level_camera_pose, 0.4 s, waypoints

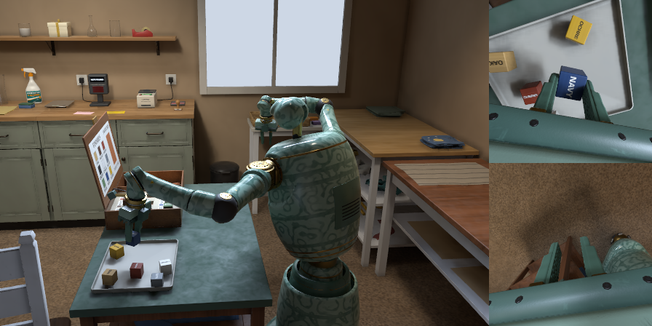R 121 664 2218, 4 99 17, 96 0 -26, 30. L -371 728 1320, -16 98 7, 43 1 90, 35. Base. Camera 834, 0 33 94, 100 -1 0
R530666804504599517596500474030 L407682580484598507543501590035 B500500500

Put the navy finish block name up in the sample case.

R530666804504599517596501474030 L413674617483599502520501598026
